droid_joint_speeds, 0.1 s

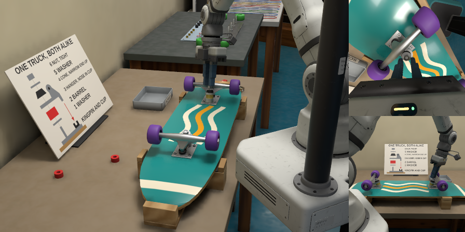R joints -2 36 101 12 54 73, 562 60 965, -19 17 -97, -97 -21 16, 18. Torso joints 553. Base. Camera -651 718 1489, 83 -36 -43, -41 -91 -3

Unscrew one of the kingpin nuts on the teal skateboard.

[0.01, 0.04, 0.00, 0.03, -0.03, 0.87, 0.84, 0.000, 0.000, 0.000, 0.00]
